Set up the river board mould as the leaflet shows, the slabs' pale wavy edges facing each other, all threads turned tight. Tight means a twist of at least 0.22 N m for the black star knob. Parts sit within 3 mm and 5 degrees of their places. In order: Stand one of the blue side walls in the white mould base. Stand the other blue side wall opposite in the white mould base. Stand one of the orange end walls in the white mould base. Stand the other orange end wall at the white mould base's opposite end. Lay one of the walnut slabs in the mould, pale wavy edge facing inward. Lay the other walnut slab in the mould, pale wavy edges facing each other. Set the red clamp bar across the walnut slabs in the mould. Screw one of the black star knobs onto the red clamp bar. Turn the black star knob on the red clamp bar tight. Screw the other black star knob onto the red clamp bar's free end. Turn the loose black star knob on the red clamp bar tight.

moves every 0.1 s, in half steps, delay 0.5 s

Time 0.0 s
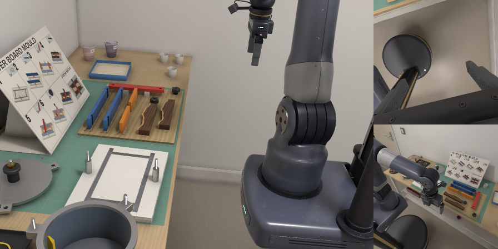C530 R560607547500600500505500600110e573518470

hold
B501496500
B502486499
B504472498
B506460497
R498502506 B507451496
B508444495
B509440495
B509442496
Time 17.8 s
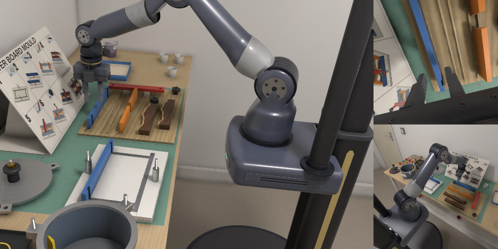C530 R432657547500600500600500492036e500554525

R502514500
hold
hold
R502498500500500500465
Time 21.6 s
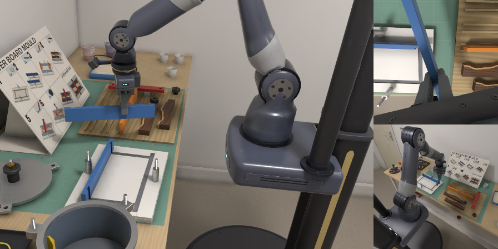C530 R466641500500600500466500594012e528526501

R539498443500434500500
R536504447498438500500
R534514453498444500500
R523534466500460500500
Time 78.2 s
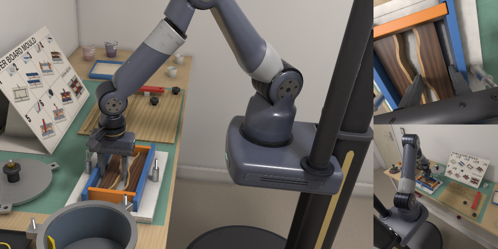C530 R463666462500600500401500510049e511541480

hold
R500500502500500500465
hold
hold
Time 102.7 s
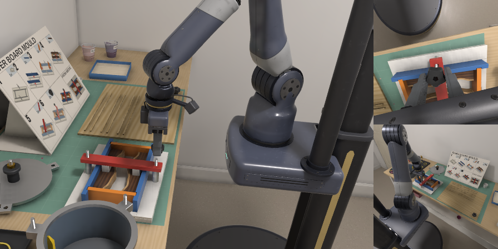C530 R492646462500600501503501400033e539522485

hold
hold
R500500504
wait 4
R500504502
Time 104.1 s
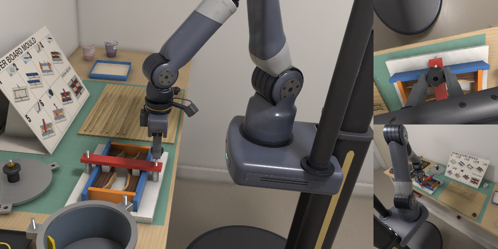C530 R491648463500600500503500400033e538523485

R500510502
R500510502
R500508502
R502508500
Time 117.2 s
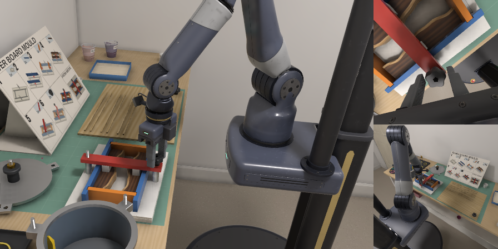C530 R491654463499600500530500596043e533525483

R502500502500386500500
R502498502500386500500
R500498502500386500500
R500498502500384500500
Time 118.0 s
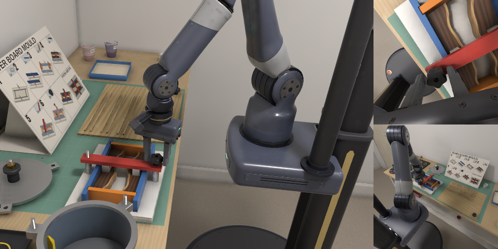C530 R491654463500600500401500513043e533525483

R500498502500434500500
R500498502500458500478
R500500502500480500500
hold
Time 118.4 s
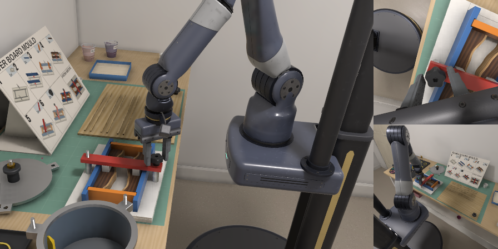C530 R491654463500600500426500433043e533525483

hold
hold
R502500502500520500500
R502500502500546500500
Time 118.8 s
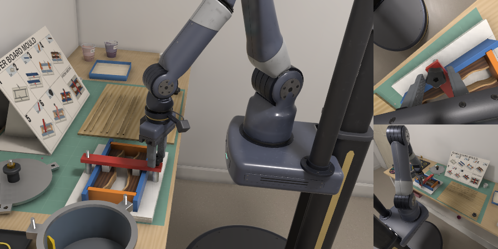C530 R491654463500600500461500408036e533525483

R502500502498574500500
R502500502498596500500
R502500500498608500500
R502500500498610500500
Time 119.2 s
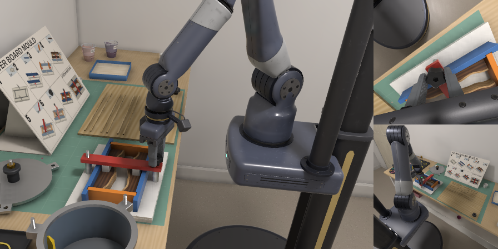C530 R491654463500600500460500408033e533525483

R502500500498608500500
R502500500498608502500
R502500500498610502500
R500500500498610502500
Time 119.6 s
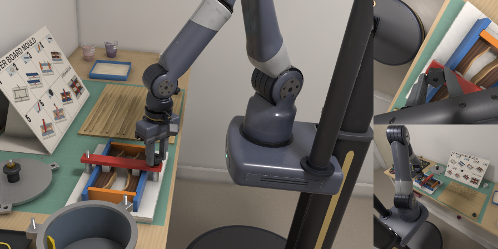C530 R491654463500600500414500448033e533525483

R500500500498608502500
R500500500500610502500
R500500500500608502500
R500500500500608502500
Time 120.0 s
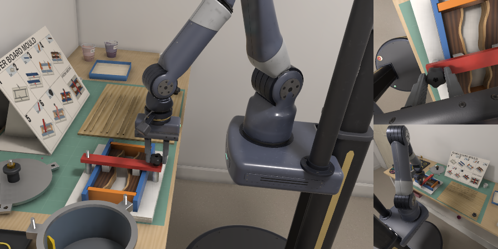C530 R491654463500600500404500529033e533525483

R500500500500610502500
R500500500500610502500
R500500500500608502500
R500500502500608502500
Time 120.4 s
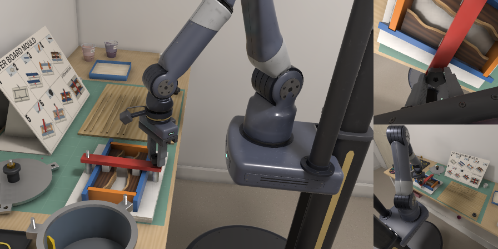C530 R491654463500600500456500590033e533525483

R500500502500608502500
R500500502500610502500
R500500502500610502500
R500500502500608502500
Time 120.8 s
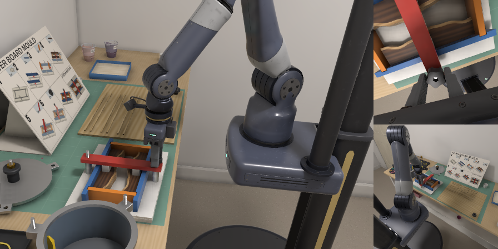C530 R491654463500600500537500593033e533525483

R500500502500608502500
R500500502500608502500
R500500502500592502500
R500500502500572502500
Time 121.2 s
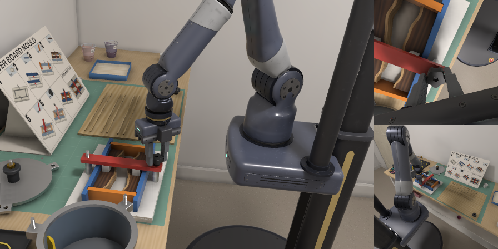C530 R491654463500600500593500536033e533525483

R500500502500544502500
hold
hold
R500500502500500500510
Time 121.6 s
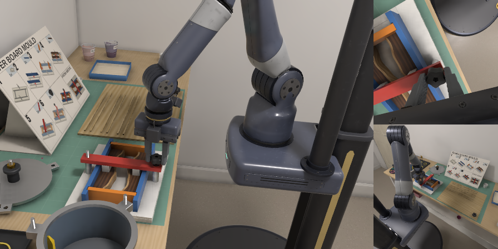C530 R491654463500600500591500457033e533525483

hold
hold
hold
R502498502500498502500
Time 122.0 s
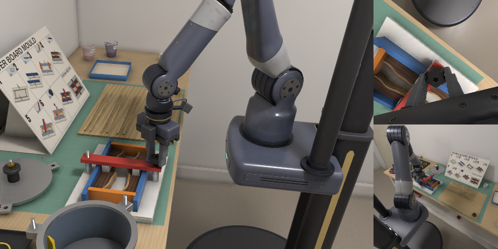C530 R491654463500600500576500435033e533525483

R502498502500478502500
R500498502500454500500
R500500502500426500500
R500500500500404500500
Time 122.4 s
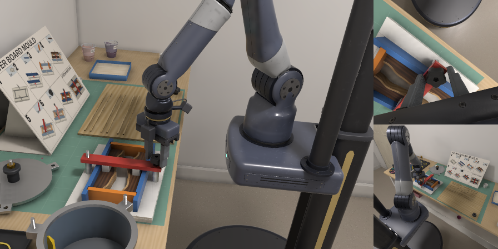C530 R491654463500600500576500435043e533525483

R502500500502394500500
R502498502502390500500
R502498502500390500500
R500498502500392500500
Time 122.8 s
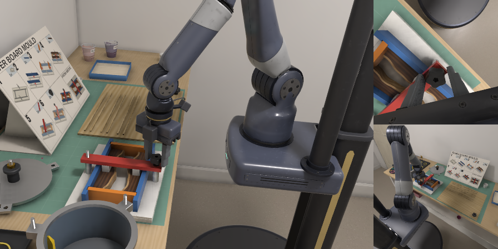C530 R491654463500600500590500456043e533525483

R500500502500392500500
R500500502500392500500
R502500502500390500500
R502498502502390500500
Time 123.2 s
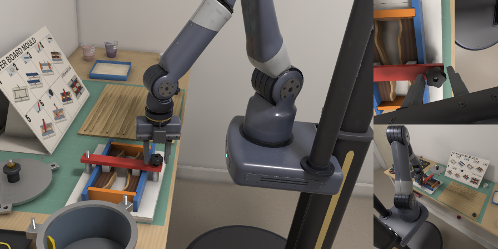C530 R491654463499600501594500535043e533525483

R500498502502390500500
R500500500500390500500
R500500502500392500500
R502498502500390500500
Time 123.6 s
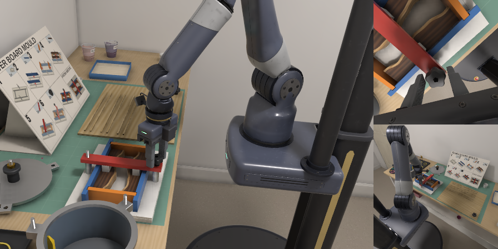C530 R491654463499600500537500593043e533525483

R502498502502390500500
R500500502502390500500
R500500500500392500500
R500498502500392500500
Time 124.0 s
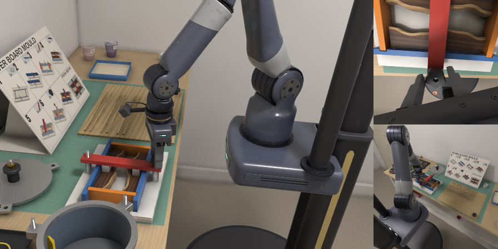C530 R491654463499600500456500590043e533525483

R502498502500402500500
R500500500500416500500
R500500500500436500500
R500498502500462500478
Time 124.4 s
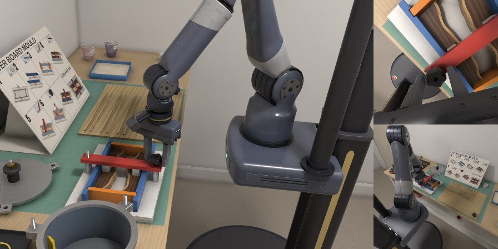C530 R491654463500600500404500527043e533525483

R502498502500482500500
R502500502500494500500
hold
R500500500500502500500
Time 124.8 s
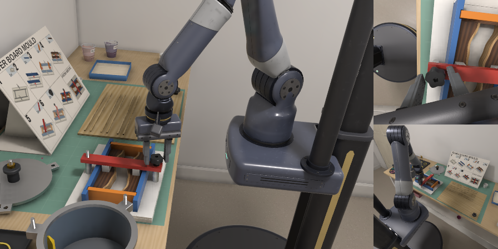C530 R491654463500600500409500459043e533525483

R500500500500522500500
R500500500500548502500
R500500502500576500500
R500500502500600500500
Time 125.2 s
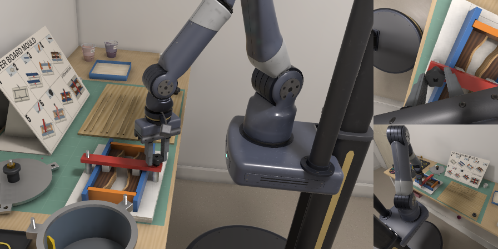C530 R491654463500600500415500447033e533525483

R500500502500614502500
R500500502500614500500
R500500502500612500500
R500500502500614502500
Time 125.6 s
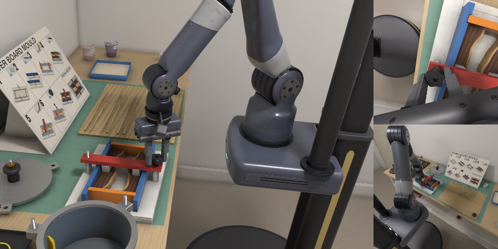C530 R491654463500600500405500470033e533525483

R500500502500614502500
R500500502500614502500
R500500502500614502500
R500500502500612502500
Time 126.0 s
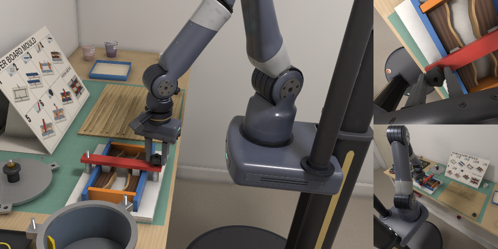C530 R491654463500600500414500551033e533525483

R500500502500614502500
R500500502500612502500
R500500502500602502500
R500500502500588502500
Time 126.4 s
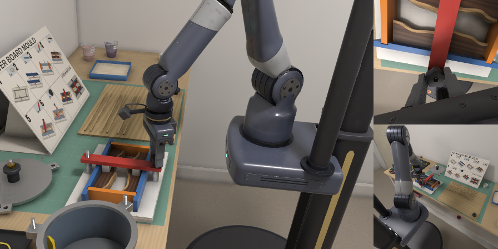C530 R491654463500600500484500599033e533525483

R500500502500572502500
R500500502500560502500
R500500502500546502500
R500500502500538502500
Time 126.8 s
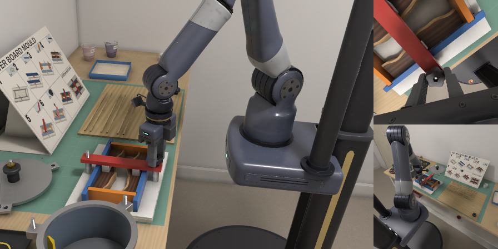C530 R491654463500600500563500577033e533525483

R500500502500530502500
R502500502500522502500
R502500502500512502500
hold
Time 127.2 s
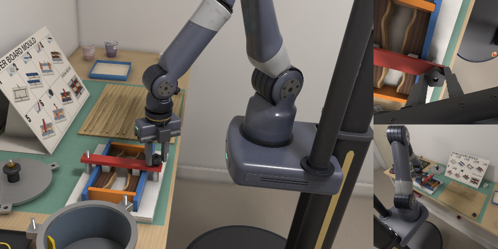C530 R491654463500600500593500536033e533525483

hold
R502500502500502500512
hold
hold
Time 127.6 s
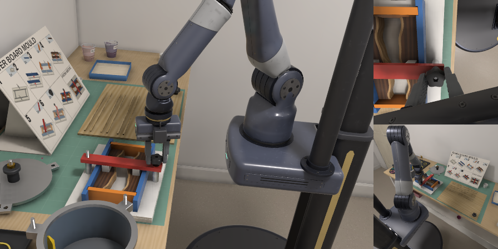C530 R491654463500600500598500518033e533525483

R500498502500502502500
hold
hold
R500484502
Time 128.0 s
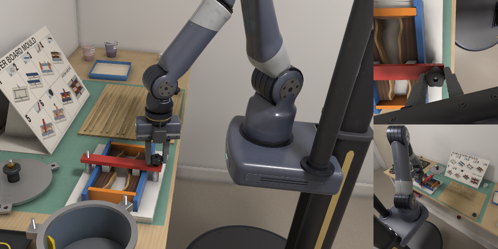C530 R492654463500600500599500517038e533525483

R501470508500498500511
R502460530500494500500
R505460556500488500500
R505474588500480500500
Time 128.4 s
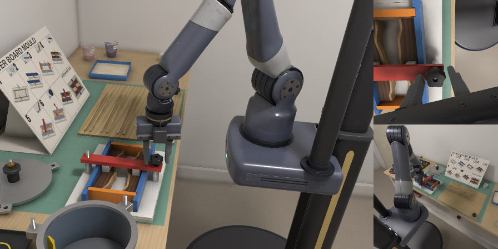C530 R492654463499600501599501516045e533525483

R507492614500474500500
R508502626500472500500
R508504628500472500500
R509502630502472500500
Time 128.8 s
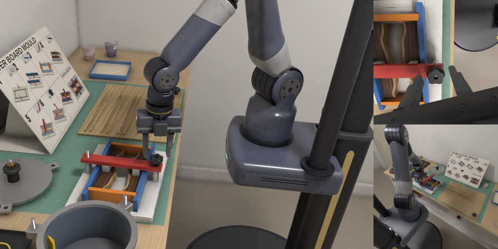C530 R492648467499600500598501519056e540521488

R508502628502472500500
R507504630502472500500
R507504630502472500500
R507504630502470500500
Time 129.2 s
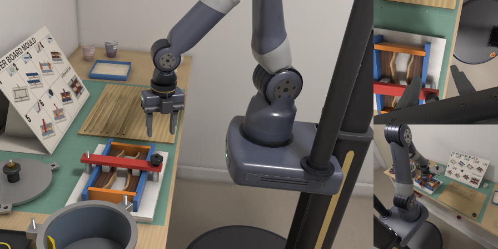C530 R493646492499600499592501538056e543519499

R509504630502470500500
R508504628502472498500
R509504630502472500500
R508504628502472500500
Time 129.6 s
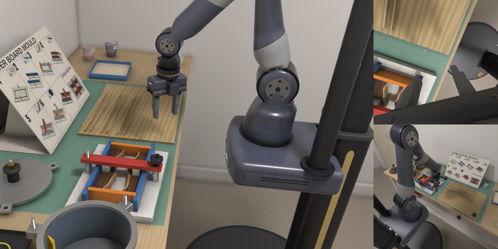C530 R495647519499600499583501556056e543520510

R506504628504472500500
R506504628502472500500
R506508628502472500500
R508516628502470500500
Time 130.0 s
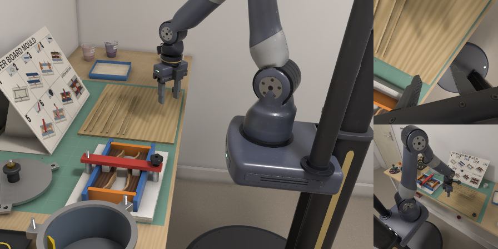C530 R496647547500600499568501573056e540523522

R508522622502472500500
R507528610502476500500
R506534596502478500500
R503528566502484500500
